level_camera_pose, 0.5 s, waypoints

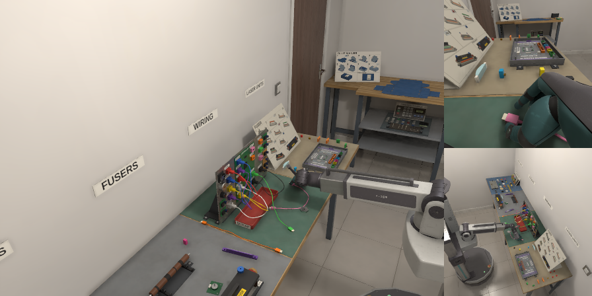R 332 1088 1582, -41 77 49, 77 0 64, 12, tips 15 26 122, 15 69 123, 7 36 86, -9 32 78, -18 32 70. Base. Camera 1964, -3 47 88, 100 6 0
R583772645459577549577500564012t500500500i500500500m500500500r500500500l500500500 B500500500

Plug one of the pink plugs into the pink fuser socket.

R583776645459577549576500564000t500505500i500493499m500500499r500500499l500500501
